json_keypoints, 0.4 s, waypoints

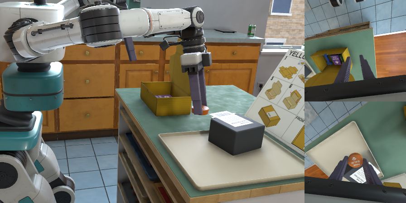R 543 -349 116, 18 -13 -98, 56 83 -1, 50. L 423 176 155, 25 -23 -94, -1 97 -24, 30. Base. Camera 187 -1207 433, 22 92 -32, 97 -22 6
{"right": {"points": [521.3, -334.2, 233.3, 523.0, -378.6, 116.4, 562.3, -320.2, 116.0]}, "left": {"points": [393.2, 203.6, 267.4, 423.1, 199.8, 148.6, 423.6, 151.5, 160.7]}, "base": [0.0, 0.0, 0.000]}

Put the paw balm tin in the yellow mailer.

{"right": {"points": [484.7, -192.0, 230.0, 498.2, -231.1, 112.7, 517.9, -168.5, 112.4]}, "left": {"points": [393.0, 203.8, 267.4, 423.0, 200.0, 148.6, 423.5, 151.7, 160.8]}}
